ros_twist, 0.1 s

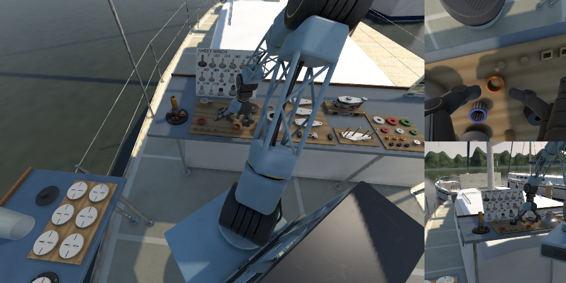R 499 -352 37, 4 2 -100, 81 58 4, 51, tips 0 -38 160, 30 125 157, 0 36 162, -30 121 161. Base. Camera 2 161 770, 50 -34 -79, -56 -83 0

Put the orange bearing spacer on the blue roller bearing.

twist: {linear: {x: -0.001, y: 0.007, z: -0.031}, angular: {x: 0.00, y: 0.00, z: 0.00}}
gripper: {position: 0.051}
thumb: {thumb_x: 0.000, thumb_y: 0.000, thumb_z: 0.000}
index: {index_x: 0.000, index_y: 0.000, index_z: 0.000}
middle: {middle_x: 0.000, middle_y: 0.000, middle_z: 0.000}
ring: {ring_x: 0.000, ring_y: 0.000, ring_z: 0.000}
cmd_vel: {linear: {x: 0.000, y: 0.000}, angular: {z: 0.00}}
